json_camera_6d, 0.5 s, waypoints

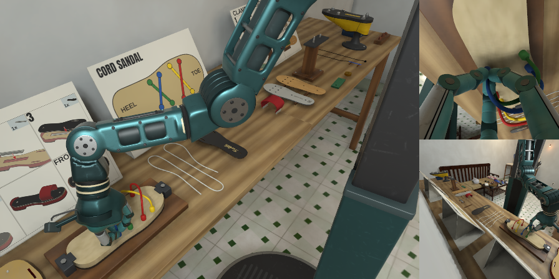R -209 200 720, 4 61 79, 1 -79 61, 1, tips 0 -9 154, 6 4 153, -8 5 154. Base. Camera 669, -1 -79 -62
{"arm": {"position": [-0.209, 0.200, 0.720], "rotation": [-0.999, 0.014, 0.043, 0.015, -0.795, 0.607], "gripper": 0.001, "thumb": [0.000, -0.009, 0.154], "index": [0.006, 0.004, 0.153], "middle": [-0.008, 0.005, 0.154]}, "base": [0.000, 0.000, 0.000]}

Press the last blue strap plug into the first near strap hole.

{"arm": {"position": [-0.207, 0.210, 0.729], "rotation": [-0.999, 0.021, 0.043, 0.009, -0.799, 0.601], "gripper": 0.000, "thumb": [0.000, 0.001, 0.150], "index": [-0.003, -0.001, 0.148], "middle": [0.003, -0.001, 0.148]}, "base": [0.000, 0.000, 0.000]}
